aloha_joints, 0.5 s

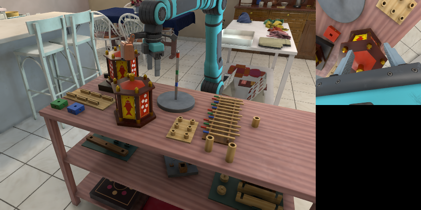R joints 14 10 84 0 86 30, 739 -170 999, 0 0 -100, 70 71 0, 72. Camera 1522 172 1336, -79 -33 -51, -38 93 0
[0.245, 0.169, 1.469, -0.001, 1.499, 0.531, 0.65]

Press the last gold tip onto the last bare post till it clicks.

[0.154, 0.034, 1.563, 0.000, 1.542, 0.623, 0.82]
